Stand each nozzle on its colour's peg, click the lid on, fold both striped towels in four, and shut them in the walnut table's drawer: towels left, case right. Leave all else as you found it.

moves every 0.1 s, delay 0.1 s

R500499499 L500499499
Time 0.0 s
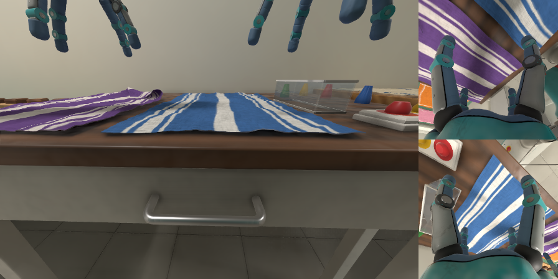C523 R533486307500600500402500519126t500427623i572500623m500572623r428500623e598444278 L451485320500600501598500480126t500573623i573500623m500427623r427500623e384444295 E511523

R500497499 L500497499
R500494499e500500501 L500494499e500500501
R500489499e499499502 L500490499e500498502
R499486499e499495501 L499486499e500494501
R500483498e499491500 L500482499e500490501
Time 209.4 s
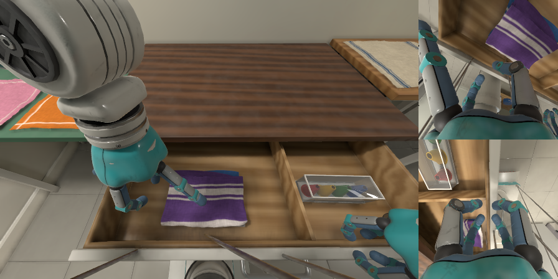C556 R565574246500600497429498429024t500479622i516500621m500516621r483500621e625491273 L472562268494597478524523594024t500519623i596500608m500481623r405500610e405496289 E499556

R507504483502500499500t500497502i508500503m500508503r493500503e456496539
R508505482502500499500i512500505r489500505e466506523
R506509477507500500500t500498501e486528497
R502517471514500500500m500503501e507556465
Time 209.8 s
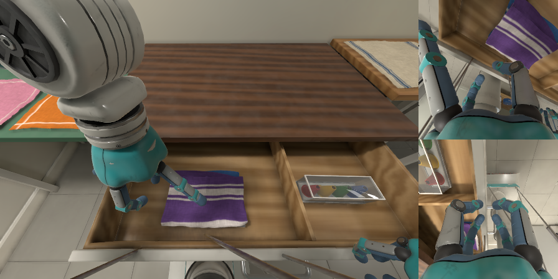C556 R568577239500600502430501429027t500479623i520500622m500520622r480500623e610489287 L473562268495597478524523594024t500519623i596500608m500481623r405500610e405496289 E499556

R500525473521501500500e516567442 L500499499
R500531484525501500500e514559436
R499529496525501500500e509542445
R499524505521500500500e506527458
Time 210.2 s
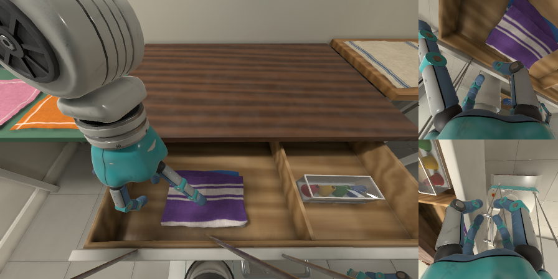C556 R568589231500595532429523433029t500478623i522500623m500521623r478500623e614513268 L472562268495597478524523594024t500519623i596500608m500481623r405500610e405496289 E499556

R500516508515500500500e504514473
R501508507508500500500e504506484
R500503504504500500500e504502492
R500500501
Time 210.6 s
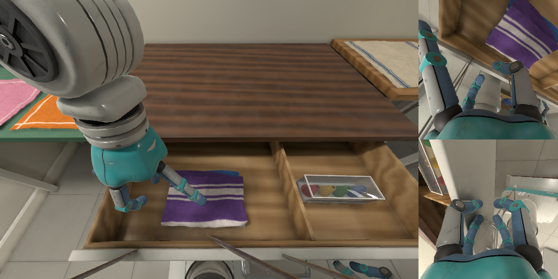C556 R568595234500587549429535439029t500478623i522500623m500521623r478500623e616521254 L472562268495597478524523594024t500519623i596500608m500481623r405500610e405496289 E499556

hold
hold
hold
R500499501
R500500503e505498495
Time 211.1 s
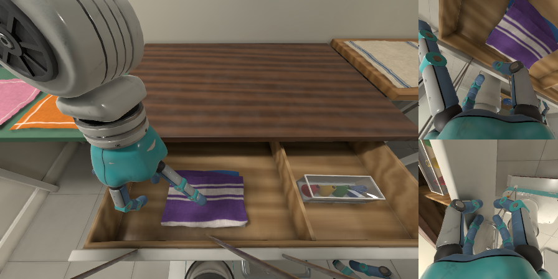C556 R569595234500587550429535439029t500478623i522500623m500521623r478500623e617521253 L473562268495597478524523594024t500519623i596500608m500481623r405500610e405496289 E499556

R500501508501500500500e509497491
R500502513503500500500e510496490
R501503524507501500500e508496493
R502505536511501500500r494500502
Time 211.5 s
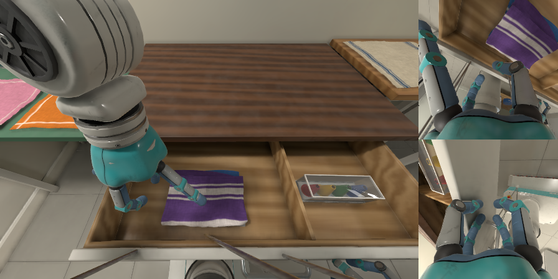C556 R568595237499586551430536439028t500480622i522500623m500521623r484500621e620520251 L473562268495597478524523594024t500519623i596500608m500481623r405500610e405496290 E499556

R503506549515501499500r491500503
R503507554517501499500t500495502r489500503
R502508556519502500500r488500504
R502508556519502500500t500492504r487500504e488504512
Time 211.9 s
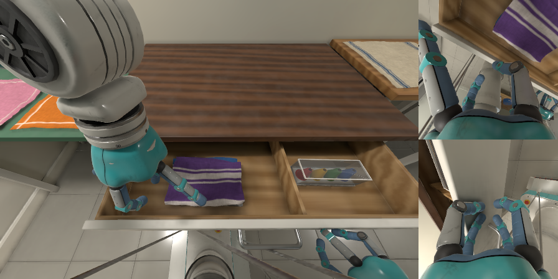C556 R568597252499573569430549448024t500484620i522500623m500521623r485500621e619521250 L473562268495597478524523594024t500519623i596500608m500481623r405500610e405496290 E499556

R502507557519501499500t500490505r486500505e486505513
R502507558519501499500t500489505r484500505e486506511
R501507558518501500500t500487505r484500505e486506511
R501505557516501500500t500486505r484500505e485504512
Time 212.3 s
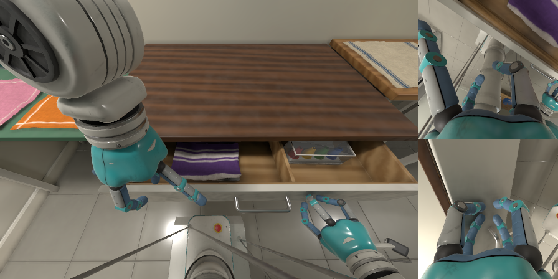C556 R569600271500551586430561463024t500484621i522500623m500521623r482500621e614523253 L473562268495597478524523594024t500519623i596500608m500481623r405500610e405496290 E499556

R501503556512501500500t500485505r484500506e487501515
R501503554509501500500t500485506r484500506e489498516
R502502553507500500500t500484506r483500506e490497516
R502500551505500500500t500485505e491496516
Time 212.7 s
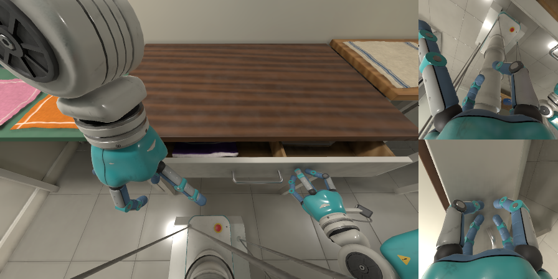C556 R568601290500536593429566474027t500481622i522500623m500521623r480500622e609525257 L473562268495597478524523594024t500519623i596500608m500481623r405500610e405496290 E499556

R502499546504501500500t500485504r484500505e492496515
R501499539503501500500
R501498531
R501498524501500500500
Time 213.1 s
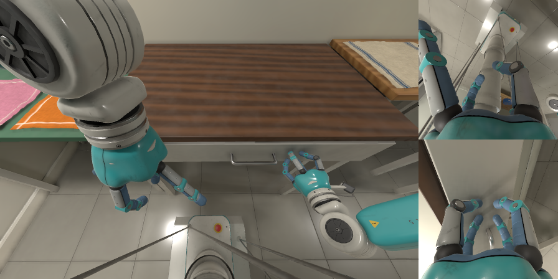C556 R569602303500532595429567477031t500477624i522500623m500521623r477500624e606524261 L473562268495597478524523594024t500519623i596500608m500481623r405500610e405496289 E499556

R501498519
Rt500489503r487500504
hold
Rt500490503
hold
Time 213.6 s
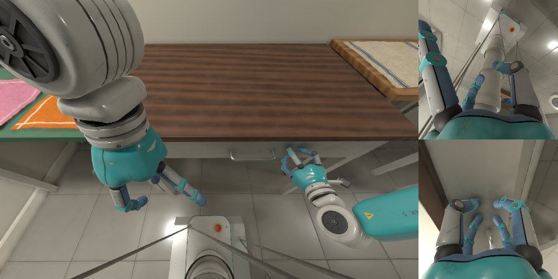C556 R569602306500531595429567478031t500476624i522500623m500521623r477500624e605524262 L473562268495597478524523594024t500519623i596500608m500481623r405500610e405496290 E499556

Rt500491502r488500503
R501497512t500492502
R501497514
R501497516t500493502r489500503
R501497518
R501497518t500494502
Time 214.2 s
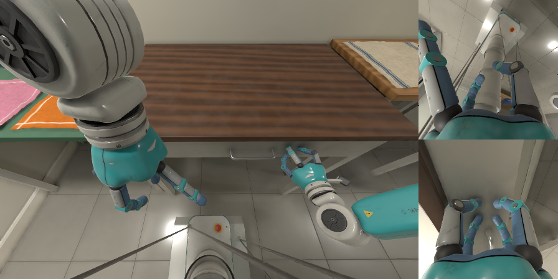C556 R569602307499531595429567477031t500477623i522500623m500521623r477500623e605524263 L473562268495597478524523594024t500519623i596500608m500481623r405500610e405496290 E499556

R501497518
R501497518t500495502r490500503
R501497518
R501497518t500496502
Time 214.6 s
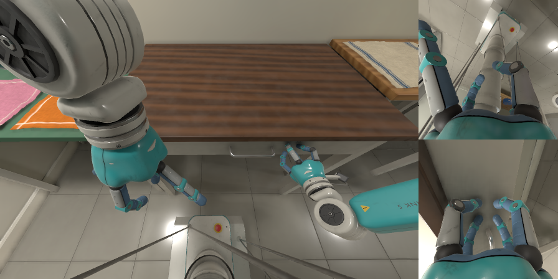C556 R569602310499531595429567477031t500477623i522500623m500521623r477500623e605524264 L473562268495597478524523594024t500519623i596500608m500481623r405500610e405496290 E499556

R501497519
R501497521t500497502r491500503
R500500502500500500500
R500499502
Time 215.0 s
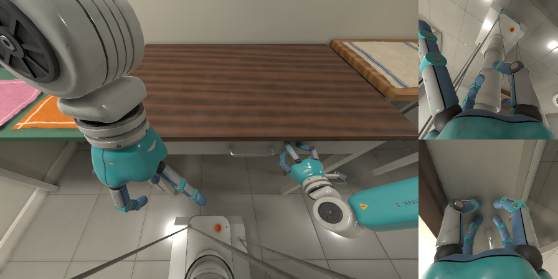C556 R569602310500531595429567478031t500477623i522500623m500521623r477500623e605524264 L473562268495597478524523594024t500519623i596500608m500481623r405500610e405496290 E499556

Rt500498501r493500503
Rt500501500
R500497504t500502499r496500502
Rt500502499
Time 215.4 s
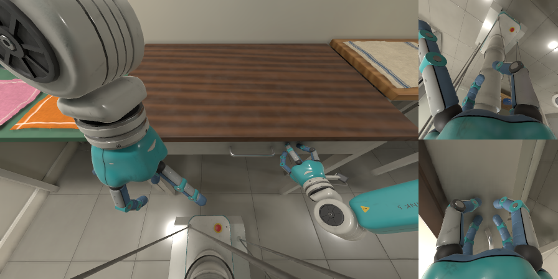C556 R569602309499531595429567477032t500476625i522500623m500521623r475500625e605524263 L473562268495597478524523594024t500519623i596500608m500481623r405500610e405496289 E499556

Rt500502499r496500501
R501497502
R501497500r496500501
R501496494500501500500r497500501
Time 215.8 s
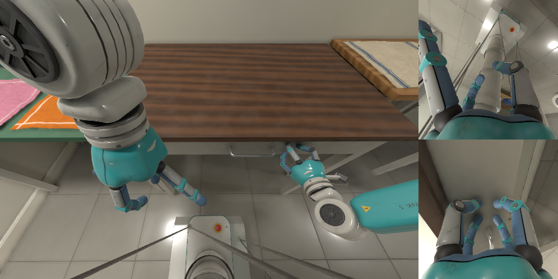C556 R569602309499531595429567477030t500478624i522500623m500521623r476500624e605523263 L473562268495597478524523594024t500519623i596500608m500481623r405500610e405496289 E499556

R500495487499501500500
R500492478496501500500r502500499
R501488471493501500500t500499499i502500500m500502500
R503482469489500500500t500491500i510500500m500510500r494500498e521483502
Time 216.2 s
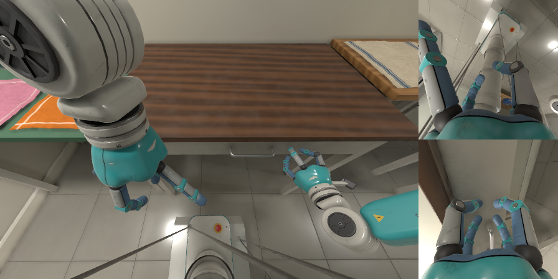C556 R569600302501535594429566476030t500478623i522500623m500521623r475500625e608523261 L473562268495597478524523594024t500519623i596500608m500481623r405500610e405496289 E499556

R504476469484500500500t500486500i515500500m500515500r488500499e525474506
R504472472482500500500t500488500e526471507
R503474476483500500500
R502481483487499500500
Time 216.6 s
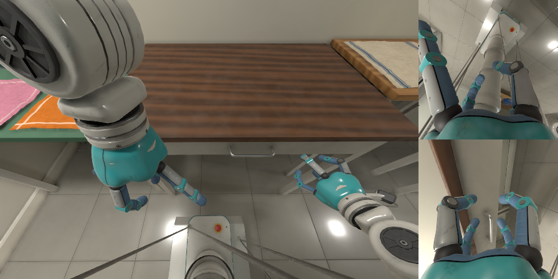C556 R570590289501556583429559461056t500465623i535500623m500535623r465500623e618513263 L473562268495597478524523594024t500519623i596500608m500481623r405500610e405496289 E499556

R501489491493499500500
R501495497497500500500
hold
hold
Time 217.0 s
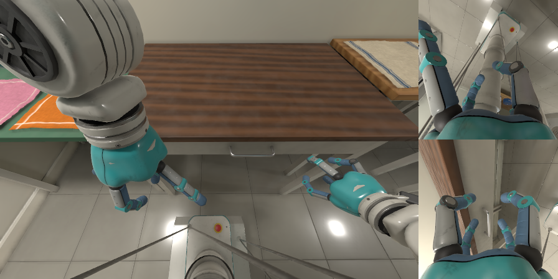C556 R571586286501564577429555455059t500464623i537500623m500537623r463500623e623507264 L473562268495597478524523594024t500519623i596500608m500481623r405500610e405496289 E499556

hold
hold
hold
hold
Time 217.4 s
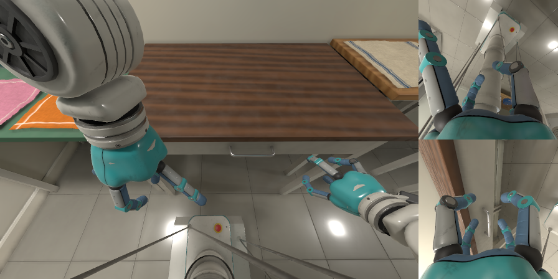C556 R571586286501564577429555455059t500464623i537500623m500537623r463500623e623507264 L473562268495597478524523594024t500519623i596500608m500481623r405500610e405496289 E499556

hold
hold
hold
hold
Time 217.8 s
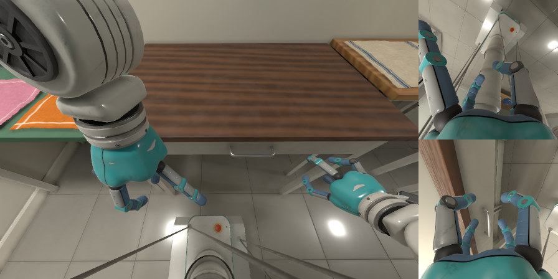C556 R571586286501564577429555455059t500464623i537500623m500537623r463500623e623507264 L473562268495597478524523594024t500519623i596500608m500481623r405500610e405496289 E499556

done
